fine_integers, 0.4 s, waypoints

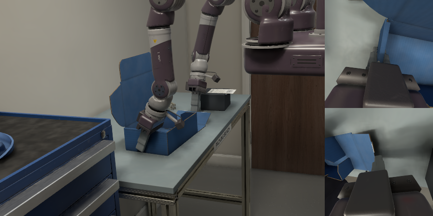R 458 -215 817, 0 35 -94, 1 -94 -35, 0. L 467 194 803, 43 1 -90, 1 -100 0, 13. Base. Camera -206 1253 1266, 47 -84 -26, -88 -47 -6
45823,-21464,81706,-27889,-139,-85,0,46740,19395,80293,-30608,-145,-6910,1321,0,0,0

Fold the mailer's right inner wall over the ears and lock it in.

45698,-17829,83766,-26019,-177,-63,0,46871,19250,79650,-30590,-98,-7332,652,9,-1,-1
